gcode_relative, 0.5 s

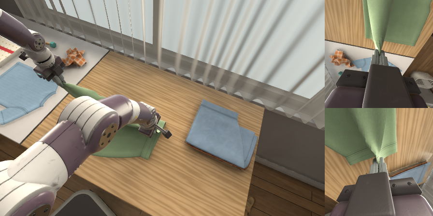R 597 -87 95, 26 4 -96, 93 26 26, 6. L 456 318 208, 7 2 -100, -96 -27 -7, 5. Base. Camera 311 -338 847, 44 33 -83, 65 -76 5

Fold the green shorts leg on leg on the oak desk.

T1 G91 G1 X-9.9 Y-3.0 Z-9.5 A1.3 B-5.4 C0.0 S6.7
T2 G91 G1 X-32.3 Y-9.1 Z-18.8 A1.9 B-5.7 C-0.1 S4.4
